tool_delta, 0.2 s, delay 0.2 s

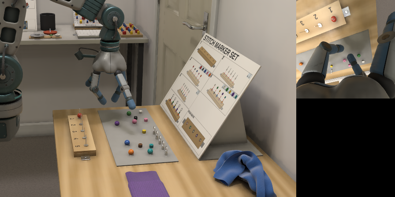R -106 499 1366, -1 100 0, 78 0 62, 20, tips 0 -20 157, 123 0 139, 0 20 157, -123 0 138. Base. Camera 580, 1 34 94, 100 -4 0

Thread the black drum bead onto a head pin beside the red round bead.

R469568522499499500499t500500500i501500499m500500500r500500500 B500500500
